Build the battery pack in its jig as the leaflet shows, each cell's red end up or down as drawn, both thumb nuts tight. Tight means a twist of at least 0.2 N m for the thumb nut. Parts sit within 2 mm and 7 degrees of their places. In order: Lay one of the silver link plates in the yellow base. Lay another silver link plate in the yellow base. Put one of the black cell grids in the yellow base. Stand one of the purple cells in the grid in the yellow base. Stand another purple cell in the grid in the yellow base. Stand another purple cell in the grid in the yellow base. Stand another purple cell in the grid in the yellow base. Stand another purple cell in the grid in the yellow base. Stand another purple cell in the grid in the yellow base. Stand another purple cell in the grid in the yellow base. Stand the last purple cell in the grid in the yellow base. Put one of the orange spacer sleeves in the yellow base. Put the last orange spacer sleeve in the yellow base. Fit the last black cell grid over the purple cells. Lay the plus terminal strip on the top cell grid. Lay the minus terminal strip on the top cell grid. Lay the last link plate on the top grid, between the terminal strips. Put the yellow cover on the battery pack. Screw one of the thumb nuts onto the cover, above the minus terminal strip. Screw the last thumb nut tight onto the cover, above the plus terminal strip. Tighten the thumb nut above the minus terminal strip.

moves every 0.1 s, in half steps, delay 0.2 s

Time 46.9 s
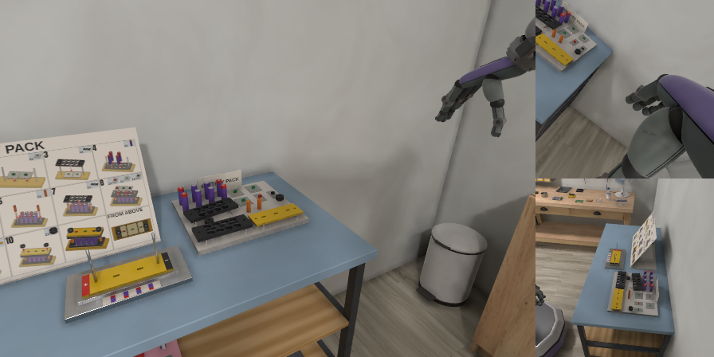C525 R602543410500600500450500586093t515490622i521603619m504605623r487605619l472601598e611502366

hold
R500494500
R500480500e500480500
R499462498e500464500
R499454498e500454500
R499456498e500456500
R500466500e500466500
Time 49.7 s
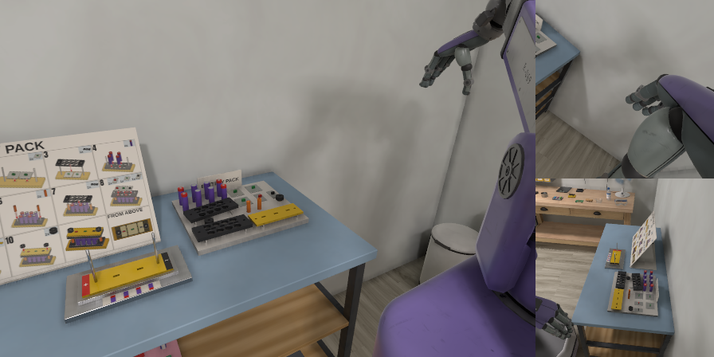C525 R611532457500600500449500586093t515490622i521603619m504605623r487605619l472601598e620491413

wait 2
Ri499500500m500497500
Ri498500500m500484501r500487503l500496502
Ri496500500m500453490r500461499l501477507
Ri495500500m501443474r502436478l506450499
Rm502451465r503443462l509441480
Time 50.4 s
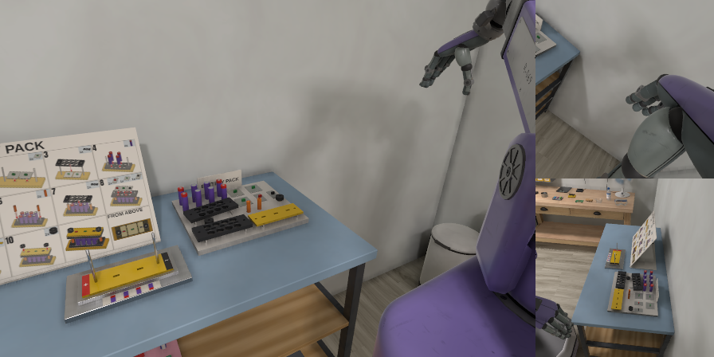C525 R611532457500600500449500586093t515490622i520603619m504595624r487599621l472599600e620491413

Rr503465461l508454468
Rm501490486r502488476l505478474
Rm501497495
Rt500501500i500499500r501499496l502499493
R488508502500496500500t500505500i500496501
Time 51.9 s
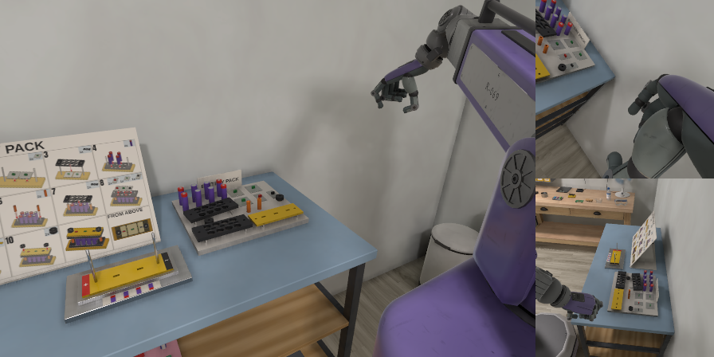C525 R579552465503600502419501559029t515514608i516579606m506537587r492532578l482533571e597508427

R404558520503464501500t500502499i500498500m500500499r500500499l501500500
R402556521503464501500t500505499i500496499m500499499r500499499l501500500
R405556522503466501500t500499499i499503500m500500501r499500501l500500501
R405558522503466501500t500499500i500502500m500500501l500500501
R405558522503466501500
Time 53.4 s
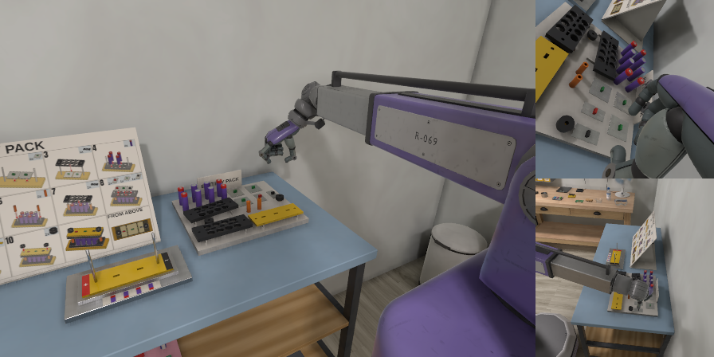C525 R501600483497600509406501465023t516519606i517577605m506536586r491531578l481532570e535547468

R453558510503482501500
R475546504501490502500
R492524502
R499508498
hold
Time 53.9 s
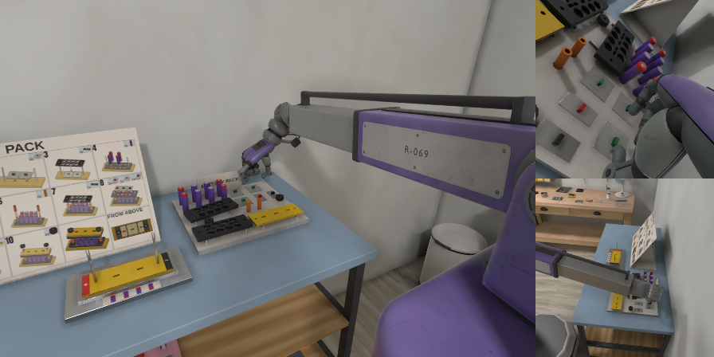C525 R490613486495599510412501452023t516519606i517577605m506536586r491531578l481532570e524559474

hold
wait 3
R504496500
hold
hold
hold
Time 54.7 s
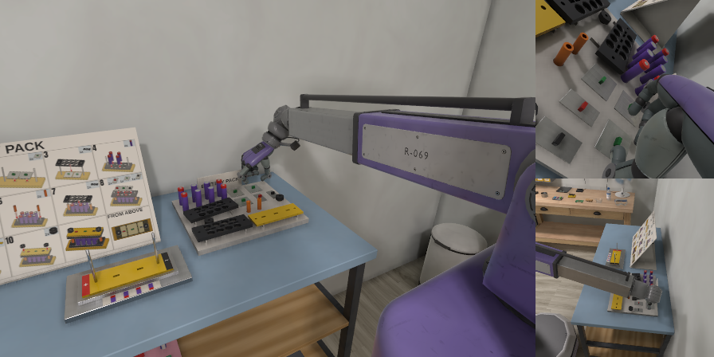C525 R490613486495599510412500453023t516519606i517577605m506536586r491531578l481532570e524559474

R502508499500498500500
R503518501
R503530501
R503534501
R502530499
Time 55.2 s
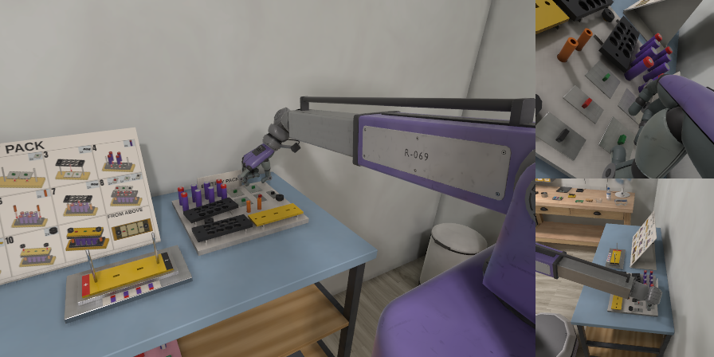C525 R491617486495599510412500452023t516519606i517577605m506536586r491531578l481532570e524562474

R502522499
hold
R502506499
hold
Rt501499500
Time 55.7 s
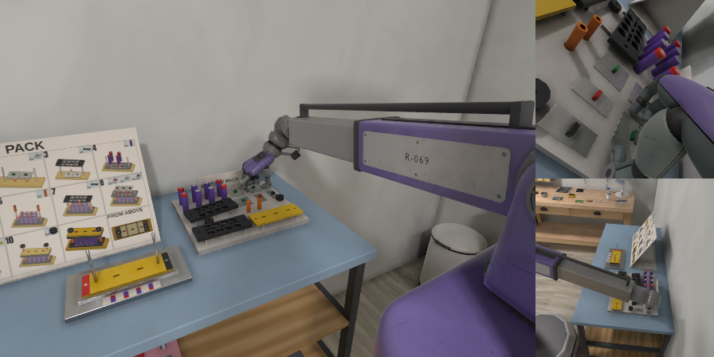C525 R491621486495599510412500452023t516519606i516577605m506536586r491531578l481532570e524566475

Rt501501500i500499501
Rt501504499i500496501
hold
Ri500496501
Ri500496500
Rt500499500
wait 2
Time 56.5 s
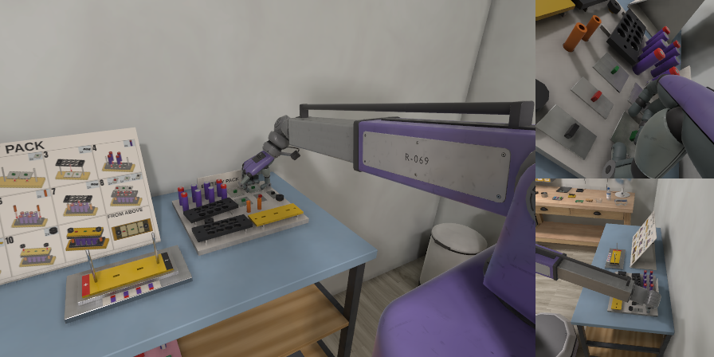C525 R490622486494599510412499452020t517521605i517575604m506536586r491531578l481532570e524566475

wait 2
Rt500501500i500500501
Rt500503499i500497500m500500499r500500498l501500499
Rt500506499i501494499m500498496r501499496l502499496
Rt500507498i501493498
Rm500498496r500499496l502499496
Ri501494499m500498496r500499496l502500496
Rm500498496r500499496l501499496
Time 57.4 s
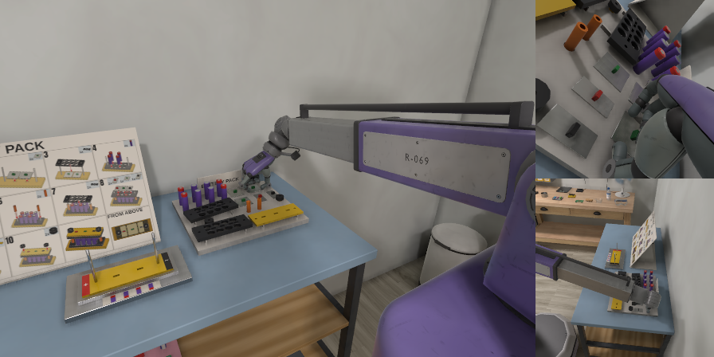C525 R491622486494599510412500452016t517523604i517574604m506534582r492530574l483531566e524567475

Rm500499496r500499496l501499496
Ri501493499m500499496r500499496l501499496
Rm500499496r500499496
R502502499m500499496r500499496
R502500499m500499496r500499496l500501499
R502496499
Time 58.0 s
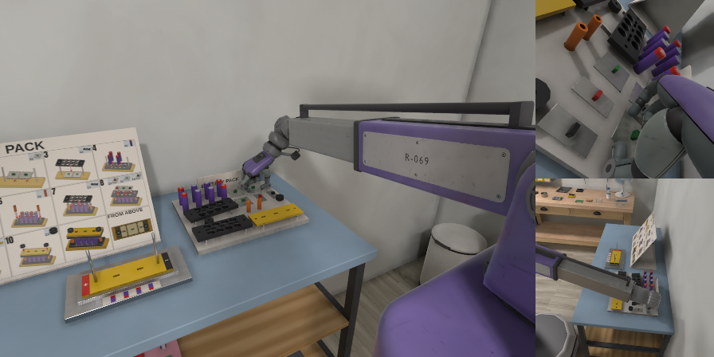C525 R490622486494599510412500452015t517523605i517574604m507532576r492529569l484530560e524566475

R503490501t501507498m500500497r500500496l500501499
R502476499
R501458497
R497444490t500506498m500501498r500501497l500500499
R491436480t500504499i501496499m500501499r500501498l501500500
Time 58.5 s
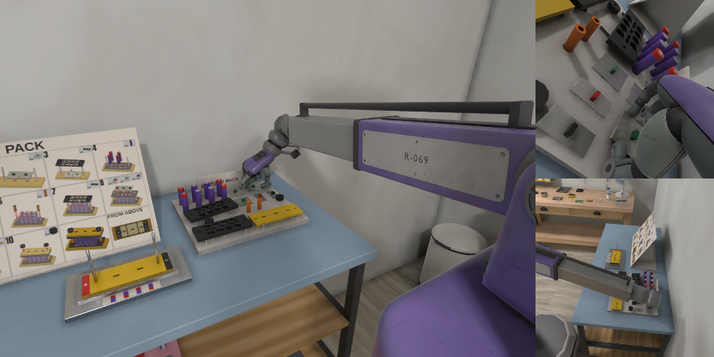C525 R491617486495599510412500452015t517523605i517574605m507531571r492528565l483531557e524562474

R477438453t499503499i500497499m500501502r499501499l501500502
R461448428t500503499m500501504r499501502l501500504
R451462410m500501505l500500505
R450472404r500500502
R448476401
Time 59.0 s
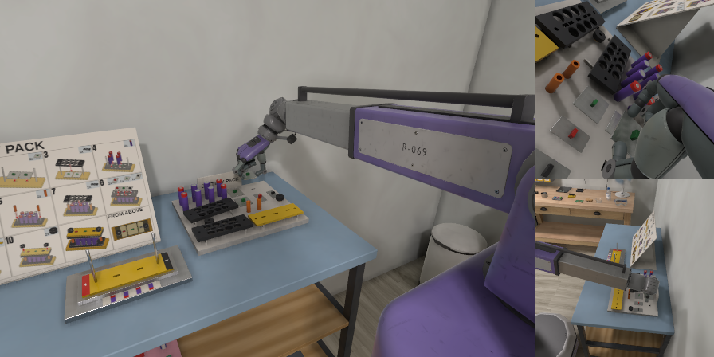C525 R484605475495599510412501452016t517523605i517574605m507533573r492529566l483531558e518550461

R448478401i501496499r500500499
R449478402t500504499m500500499r500500498l501500500
R448478401i501495499m500499498r500500497
R448478401l501500499
R448478401t500505498i500494498m500499497r500500496l501501498
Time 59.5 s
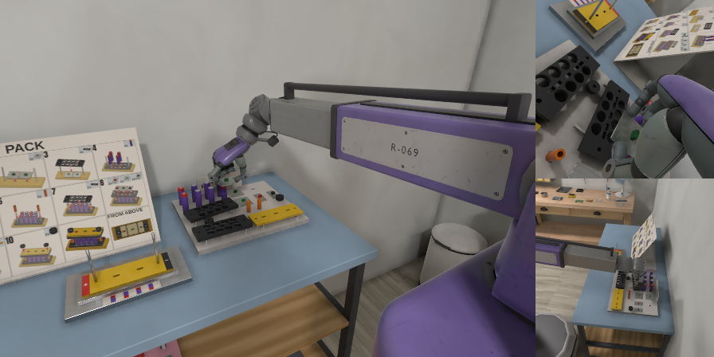C525 R470599450495599511412501452016t517523605i517574605m507533575r492529568l483530560e507545437

R448478401m500500497
R449478402t500505499i501495498
R448478401t500504499
R448478401t500503499i501496499m500500502r499500499l501500502
R448478401m500500503r499500501l501500503
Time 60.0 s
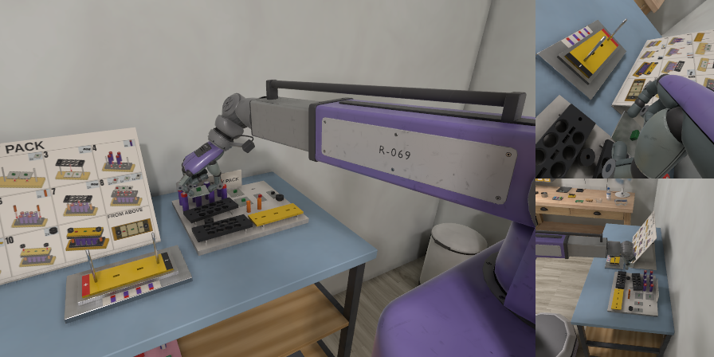C525 R456594424495599511412501452016t517523605i517574605m507533571r492529565l483531558e497541414

R449478402m500500504
R448480401m500500502
R449484402t500504499
R453494409i500495498m500500499r500500498
R462506423t500505499m500500498r500500497l500500499
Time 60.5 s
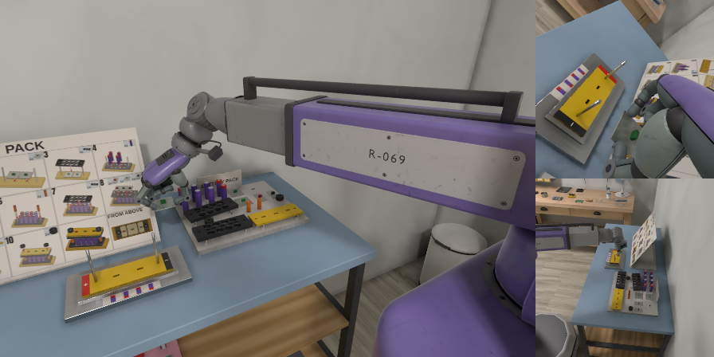C525 R442589398495599510412501452016t517523605i517573605m507533575r492529567l483531559e486537392

R474520448t500506499i500494498m500500497r500500496
R486526471i501493497m500500497l500500498
R497518490500502500500t500507498l501500499
Rt500505498i501495498m500500498
Rt500503499i500497499m500500501l501500502
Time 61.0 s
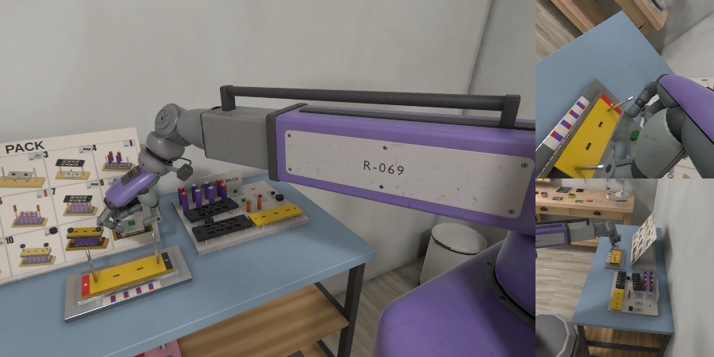C525 R434593384495599510412501452016t517522605i517573605m507533572r492529565l482531557e480541382

Rm500500503r499500501l501500503
R503500501m500500504r499500502l501500504
R503504501504496503500m500501504l501500504
R503512501507494505500
R503530501510492506500r500500501
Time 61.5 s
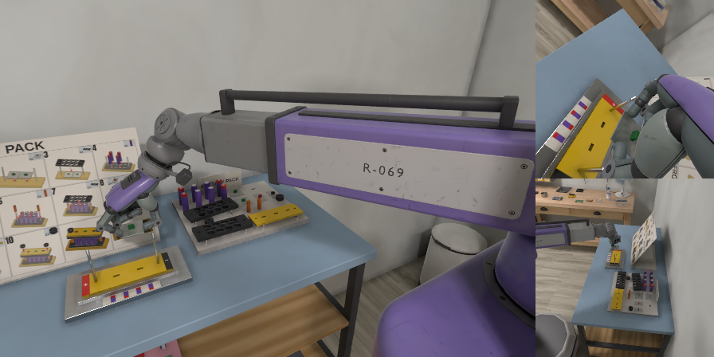C525 R434594384495599511412501452016t517522605i517573605m507533574r492529567l483531560e481541381

R503546501510492506500
R502558499507494505500
R502560499r500500499
R502558499t501504499i501496499r500500498
R503554501t501505499i501495499m500499498r500500497l501500499
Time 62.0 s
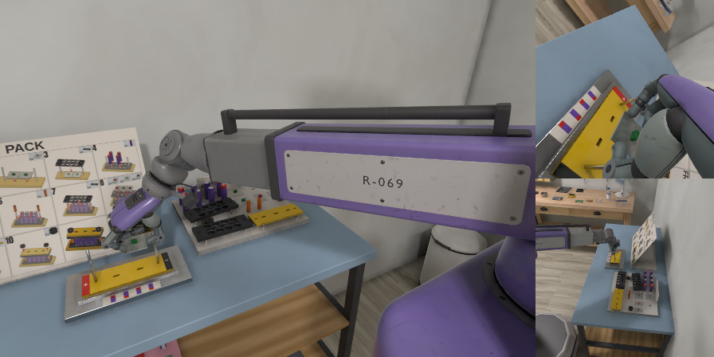C525 R434606384490598517415501447016t517522605i517573605m507534576r492529569l483531561e482552380

R503540501i501494498m500499497r500500496l501500498
R502524499m500499496l501500498
R502510499t500506498m500500496r500500496l500500498
Rt499504499i500496499m500500498
Rt499503499i500497499m500500501r499500499l501500501
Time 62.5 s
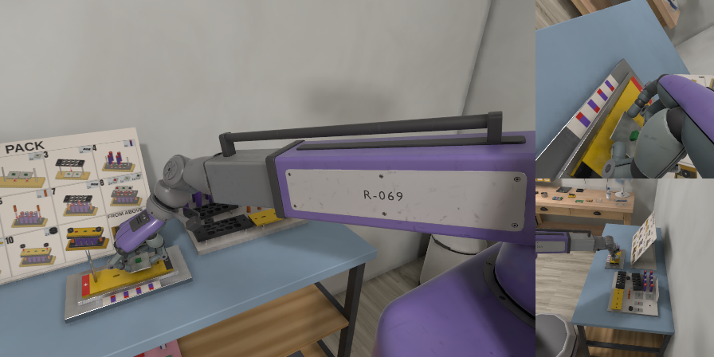C525 R434616384490598518415501447016t517522605i517573605m507533571r492529565l483530558e482560380

Rm500500504r499500501l501501503
R504498500t500503499r499500502l501501504
R504502500m500501503r500500502
R504504500
R502504499
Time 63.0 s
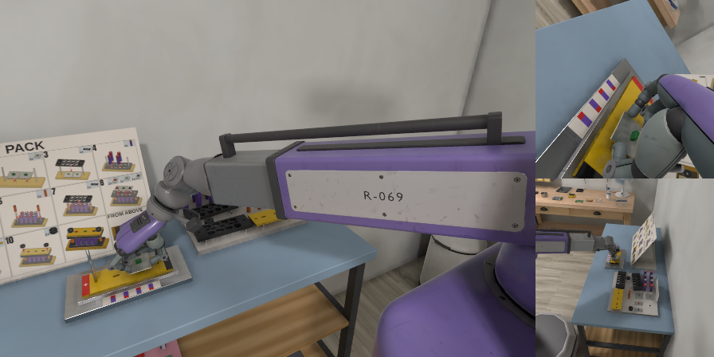C525 R434616384490598518415501447016t517522605i517573605m507533575r492529568l483531560e482560380

R500504500
R500504500
hold
R503500501
hold
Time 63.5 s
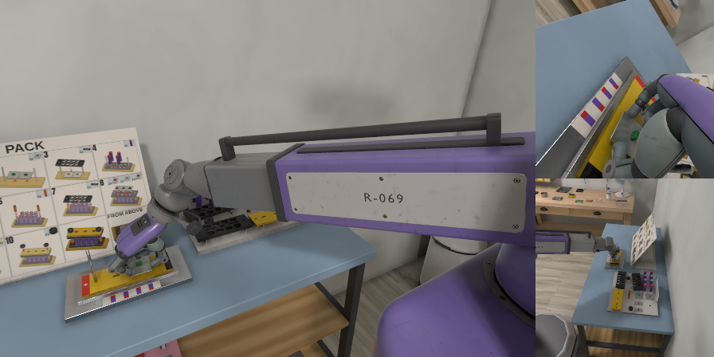C525 R434617384490598517415501447016t517522605i517573605m507533576r492529568l483531561e482561380

hold
hold
R500496500
R500492500499500498500
R501490502493502495500
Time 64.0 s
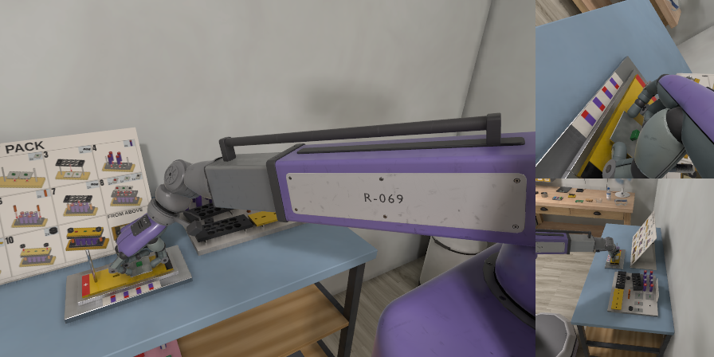C525 R434617384490598518415501447016t517522605i517573605m507533576r492529568l483531561e482561380

R503490501486504492500
R503494501489504492500
hold
hold
hold
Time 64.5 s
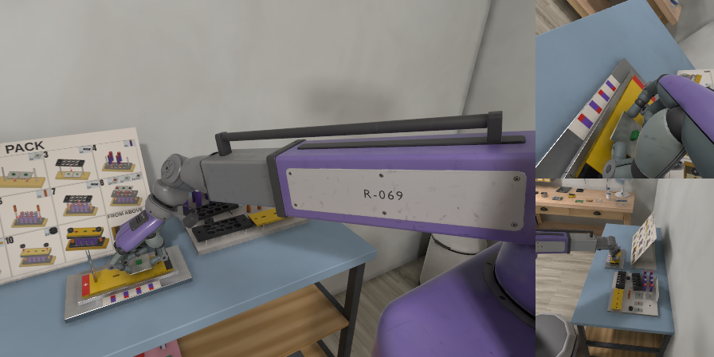C525 R434616384496599511414502449016t517522605i517573605m507533576r492529568l483531561e479560383

R502498499498498501500
R503498501495496503500
R501500502495498503500
R499504503
R498504501497500499500
R500504500
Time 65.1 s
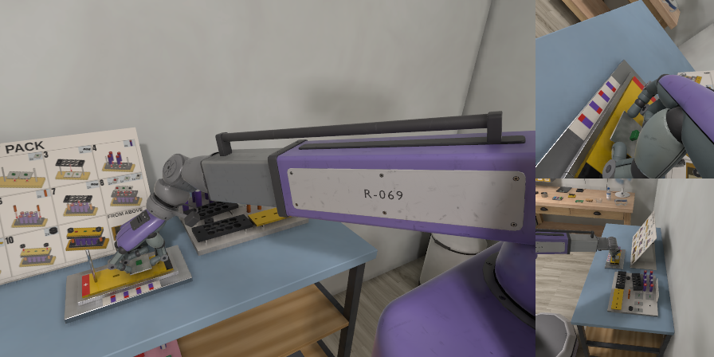C525 R434617384494599508415499448016t517522605i517573605m507533576r492529568l483531561e479561384

Rt501505499i501496499
Ri501495498m500500499r500500498l501500500
Rt500506498m500499497r500500497l501500499
Rt500507498i501494498m500499496r500500496l501500498
Ri501493498l501500498
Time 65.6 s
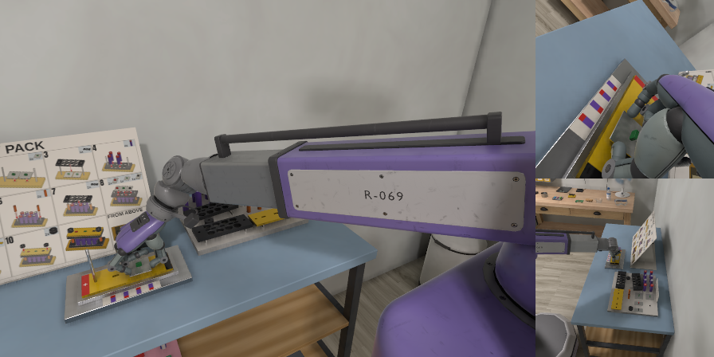C525 R434618384494600507415499448016t517522605i517573605m507533574r492529567l483531560e479562385

R501500502t500508498m500500497r499500496
R501504502502500499500l501500499
R500506500501500497500i501493497
R500508500501502497500
R500506500501502497500
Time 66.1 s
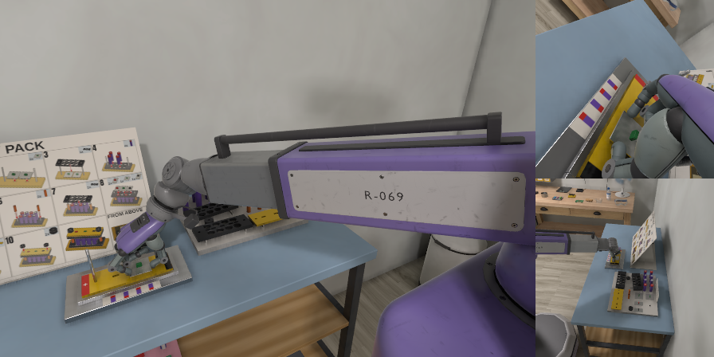C525 R434618384495600508415500448016t517522605i517573605m507533570r492529564l483531557e479562384

R500502500501500497500
R501498502500498500500
hold
hold
hold
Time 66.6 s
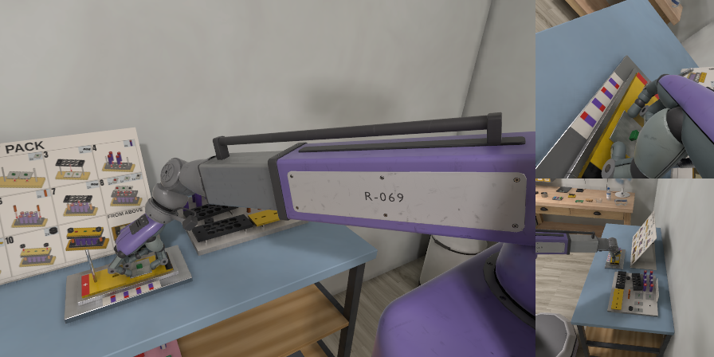C525 R434619384496600509414501448016t518522605i517573604m507533570r492529564l483531557e478562384

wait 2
Rt500505499i501496499r500500499l501500500
Rt500501500i500499500r500500499l501500500
R500498500500498500500t500499500i500501500r499500500l500500501
R500496500r499500500l500500501
R500480500i500502500r499500500
R501460502t499499501r500500499l501500500
R503432501t499498501
R503412501
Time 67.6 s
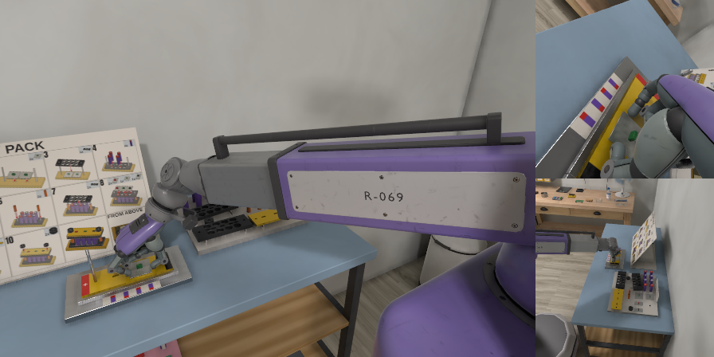C525 R434617384496600509415501448018t518521605i517574604m507533570r492529565l482531557e478559384

R503406501
R505414504499502498500t499499500m500500504r500500503l500500502
R516434521497510499500t499500500i499501501m500501510r500501507l500501508
R527456542497520499500t499500499m500502511r500501506l500500506
R541480567497534499500m500503510l500501509
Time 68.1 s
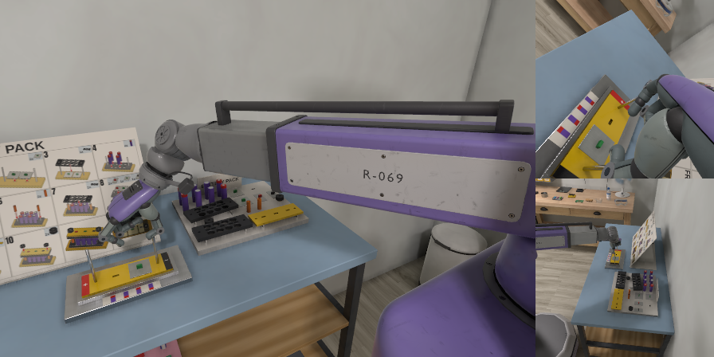C525 R434596385496600509414501449020t517519606i517575604m507533572r492529566l482531558e480542385

R552496583497544499500m500503507r500501503
R560508593497550499500m500502505r500501503l500502504
R561514596497550499500r499501503l501501502
R558518594497550499500r499501503l500501502
R559518596500550500500r499501503
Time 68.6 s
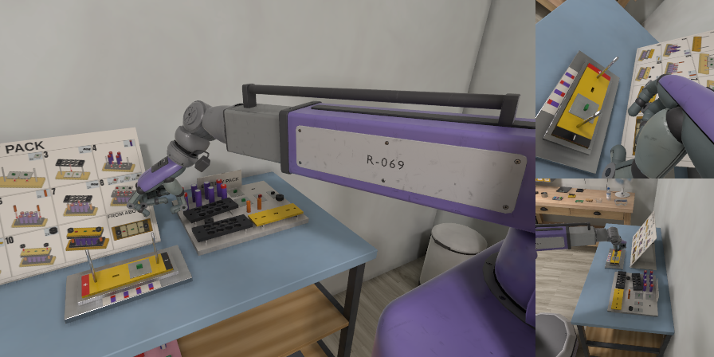C525 R446593405500600506402501481022t516519606i516576605m507536586r492531574l482532567e494541395

R559518596500550500500l500501502
R561516596500550500500r500500502
R561518596498550501500l501500501
R560518595498550501500
R559518596500550500500l501500501
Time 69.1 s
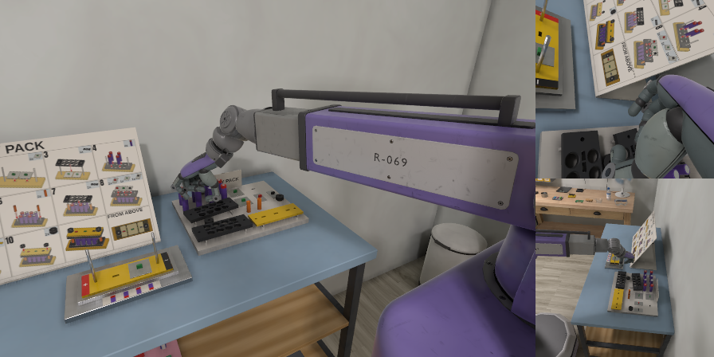C525 R461598429501600503403501525022t516519606i516576605m507536586r491532578l481533569e506545407

R559518596500550500500
R559520596500550500500
R559524591498548501500
R555534584500544500500
R545544571501538502500
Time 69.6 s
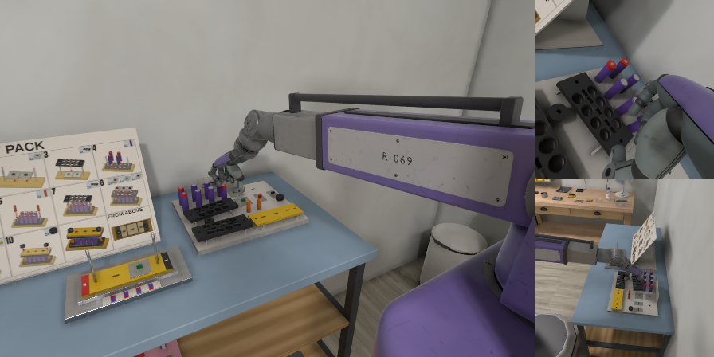C525 R477604456501600499426501567022t516519606i516576605m507536586r491531578l482532570e514550419

R528546544503526501500
R513538520502512499500
R505522504
hold
hold
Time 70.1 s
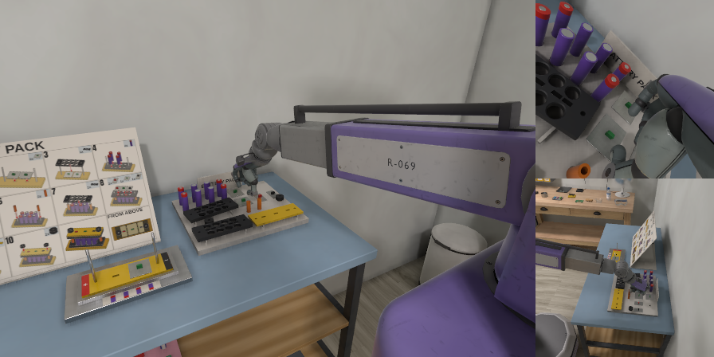C525 R484614466500600499440501580022t516519606i516576605m507536586r491531578l482532570e516558425

hold
R500508500t500497501i500503500
R500518500
R500528500
R502532499
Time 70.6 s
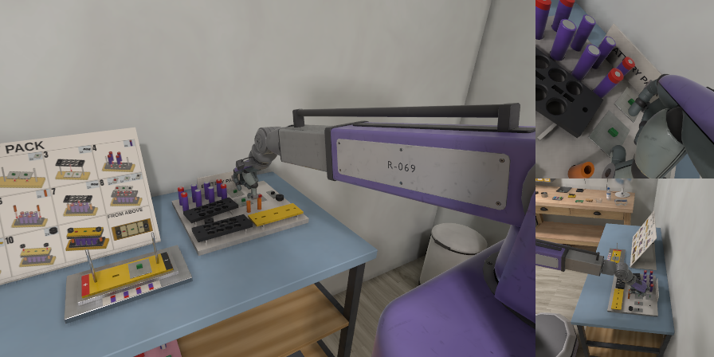C525 R483616466500600500440501580025t516517606i516578605m507536586r491531578l482532570e516560425

R502528499500502500500
R502518499
R502508499
hold
hold
